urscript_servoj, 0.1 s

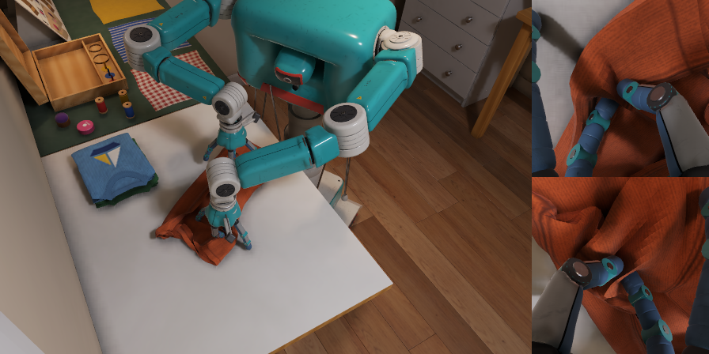R joints 87 30 -79 105 86 -84 63, 385 -35 41, 1 -1 -100, 87 49 1, 2, tips 0 -6 123, 75 0 122, 0 9 125, -75 0 122. L joints 91 22 -89 51 -79 73 47, 589 74 20, 3 -6 -100, 100 2 3, 3, tips 0 6 124, 75 0 122, 0 -11 124, -76 0 122. Torso joints 369. Base. Camera 1077 497 982, -55 -34 -76, -53 85 0
servoj([1.5252, 0.5251, -1.3847, 1.8309, 1.4947, -1.4655, 1.0983]) # right
rq_move(251) # right
set_thumb([0.000, -0.006, 0.123]) # right
set_index([0.075, 0.000, 0.122]) # right
set_middle([0.000, 0.009, 0.125]) # right
set_ring([-0.075, 0.000, 0.122]) # right
servoj([1.5939, 0.3761, -1.5560, 0.8875, -1.3734, 1.2810, 0.8135]) # left
rq_move(248) # left
set_thumb([0.000, 0.006, 0.124]) # left
set_index([0.075, 0.000, 0.122]) # left
set_middle([0.000, -0.011, 0.124]) # left
set_ring([-0.076, 0.000, 0.122]) # left
set_torso([0.369])
set_base([0.000, 0.000, 0.0000])

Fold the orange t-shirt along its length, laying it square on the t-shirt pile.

servoj([1.5252, 0.5253, -1.3847, 1.8313, 1.4963, -1.4663, 1.0979]) # right
rq_move(255) # right
set_thumb([0.000, 0.002, 0.119]) # right
set_middle([0.000, -0.006, 0.116]) # right
set_ring([-0.076, 0.000, 0.121]) # right
servoj([1.5948, 0.3741, -1.5592, 0.8875, -1.3793, 1.2775, 0.8171]) # left
rq_move(228) # left
set_thumb([0.000, 0.021, 0.124]) # left
set_index([0.087, 0.000, 0.116]) # left
set_middle([0.000, -0.021, 0.123]) # left
set_ring([-0.089, 0.000, 0.115]) # left
set_base([0.000, 0.000, -0.0004])
